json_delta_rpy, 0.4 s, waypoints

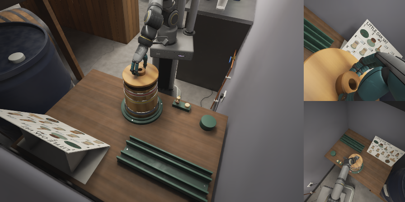R 547 -95 1059, 0 0 -100, 85 -53 0, 40, tips 12 11 104, 20 63 105, 5 64 106. Base. Camera 1113 24 1557, -62 -7 -78, -13 99 2

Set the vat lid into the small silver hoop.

{"arm": {"position": {"x": 2.9, "y": -0.6, "z": -7.8}, "rotation": {"roll": -1.6, "pitch": 0.1, "yaw": 0.0}, "grip": 0.31, "thumb": {"thumb_x": 0.9, "thumb_y": 19.2, "thumb_z": -3.3}, "index": {"index_x": -1.3, "index_y": -8.1, "index_z": -1.0}, "middle": {"middle_x": -0.2, "middle_y": -10.9, "middle_z": -3.5}}, "base": {"forward": 0.0, "left": -0.1, "turn_left": 0.0}}
